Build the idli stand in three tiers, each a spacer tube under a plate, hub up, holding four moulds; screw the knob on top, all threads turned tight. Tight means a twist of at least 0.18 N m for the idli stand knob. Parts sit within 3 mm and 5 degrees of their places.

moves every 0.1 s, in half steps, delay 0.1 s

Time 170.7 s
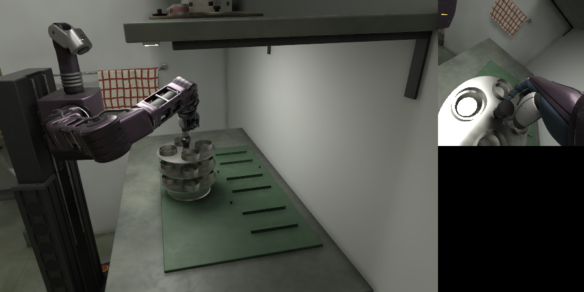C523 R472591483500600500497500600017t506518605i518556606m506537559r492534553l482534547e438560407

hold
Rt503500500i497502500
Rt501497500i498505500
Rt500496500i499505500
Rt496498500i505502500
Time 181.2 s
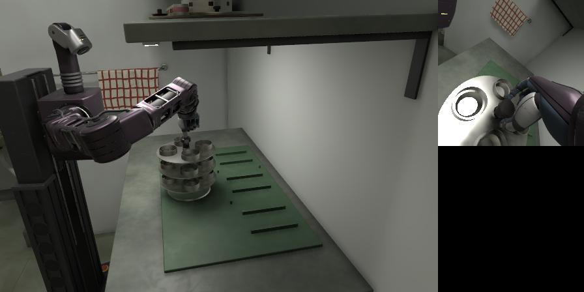C523 R472591483500600500498500600024t505513605i520561606m506537559r492534553l482534547e438560406

Rt495509499i505492499
Rt503511499i497490498
Rt508512499i493488497
Rt509507500i494491498
Rt509506500
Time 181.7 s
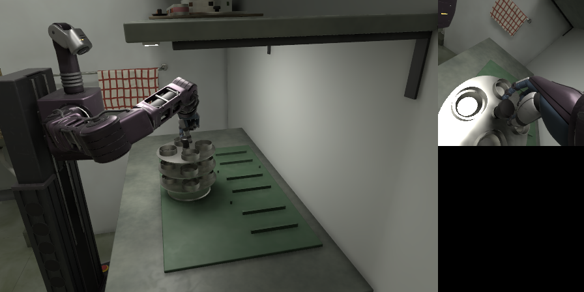C523 R472591483500600500498500600009t497523604i527552605m506537559r492534553l482534547e438560406

Rt510506500i494492498
Rt510506499i493492497
Rt510506499i492493497
Rt511507499i492492497
Rt511508498i493492497
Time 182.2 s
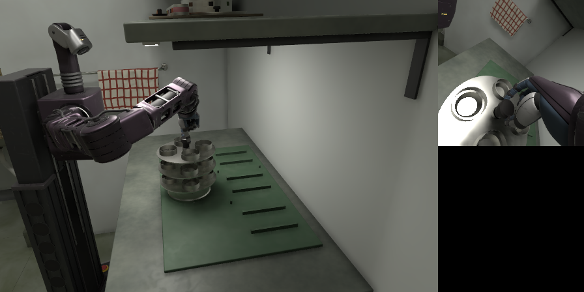C523 R472591483500600500497500600015t503520604i521555606m506537559r492534553l482534547e438560407

Rt511509498i495491497
Rt510511498i497490498
Rt505500500i497500500
Rt503497500i499503500
Rt501496500i499504500
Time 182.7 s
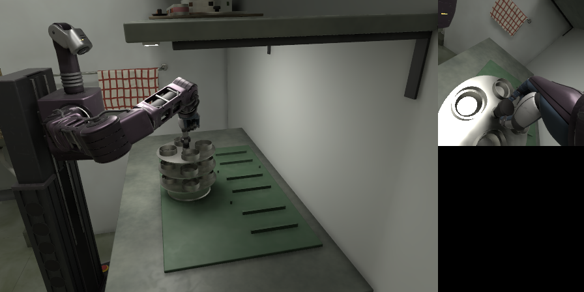C523 R472591482500600500498500600020t511516605i513558606m506537559r492534553l482534547e438560406

Rt499497500i503503500
Rt492500500i508501500
Rt486504500i513497500
Rt485507500i514494500
Rt491508499i508492499
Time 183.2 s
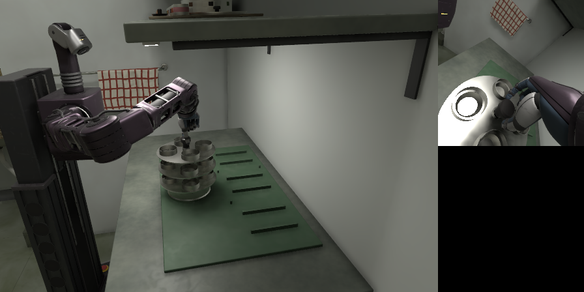C523 R472591483500600500498500600022t502515605i523560606m506537559r492534553l482534547e438560406

Rt500510500i501491499
Rt507511500i495489498
Rt508511499i493489497
Rt509507500i494491498
Rt509506500i494492498
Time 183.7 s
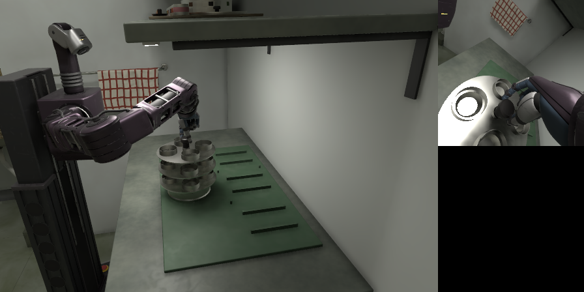C523 R472591483500600500498500600009t498523604i526552606m506537559r492534553l482534547e438560406

Rt510506499i494492497
Rt510506499i493492497
Rt511507498i493492496
Rt512508498i493492497
Rt511509498i494491497
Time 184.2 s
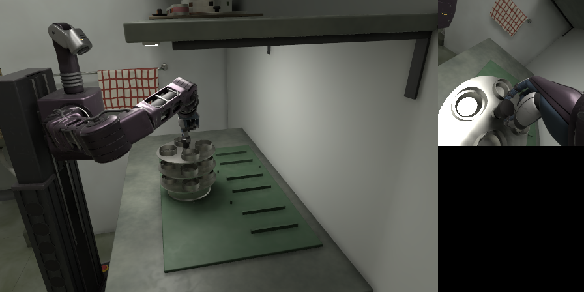C523 R472591483499600500497500600016t504518604i520555606m506537559r492534553l482534547e438560406

Rt510510498i495491497
Rt508511498
Rt503499500i498502500
Rt501496500i499505500
Rt500496500i501505500
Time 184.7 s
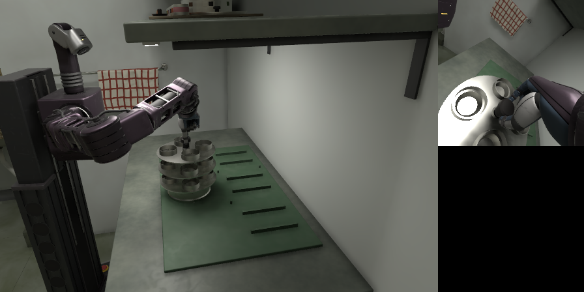C523 R472591482500600500498500600020t511515605i513558605m506537559r492534553l482534547e438560406

Rt495498500i506502500
Rt488502500i512498500
Rt485506500i515494500
Rt488508500i510493500
Rt496509499i503492499
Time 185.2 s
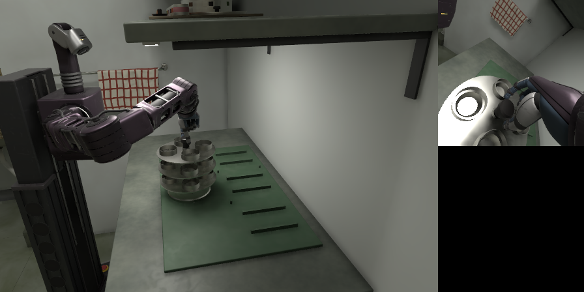C523 R472591483500600500498500600020t499515605i526558606m506537559r492534553l482534547e438560406

Rt504511499i496490498
Rt508512499i494488497
Rt509507500i494491498
Rt509506500
Rt510506500i494492498
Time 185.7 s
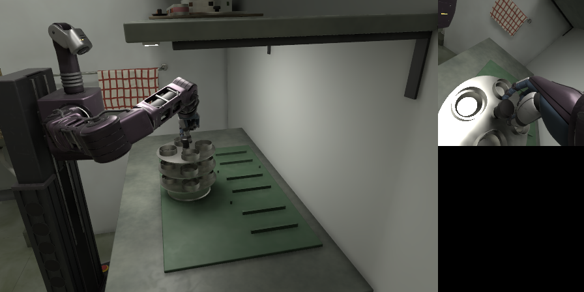C523 R472591483500600500498500600010t498523604i526553606m506537559r492534553l482534547e438560406

Rt510506499i493492497
Rt511506499i493492497
Rt512507499i493492497
Rt512509498i494491497
Rt511510498i495491497
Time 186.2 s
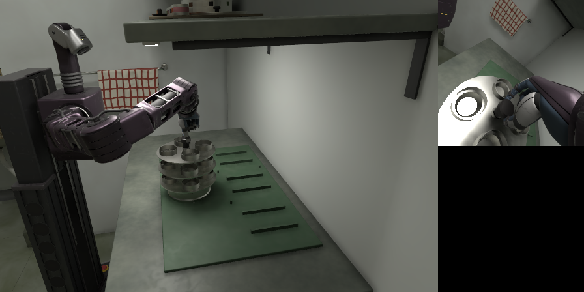C523 R472591483500600500498500600016t505518605i519556606m506537559r492534553l482534547e438560406

Ri496490497
Rt504499500i496501500
Rt503496500i498504500
Rt502496500i500504500
Rt498497500i504503500
